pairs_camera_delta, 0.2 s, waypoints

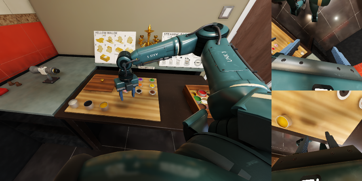R -46 33 507, -1 74 67, 91 -27 31, 57. L -320 49 46, 0 74 67, -87 34 -37, 110. Base. Head -30 42. Camera 486, 0 -74 -67

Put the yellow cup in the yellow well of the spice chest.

R: position x=+0 y=+0 z=-1 rotation rx=+0.0 ry=+0.0 rz=-0.1 | L: position x=+0 y=+0 z=+0 rotation rx=+0.0 ry=+0.0 rz=+0.0 | base forward=+25 left=+12 turn_left=+5.8 | head pan=+0.2 tilt=+0.0
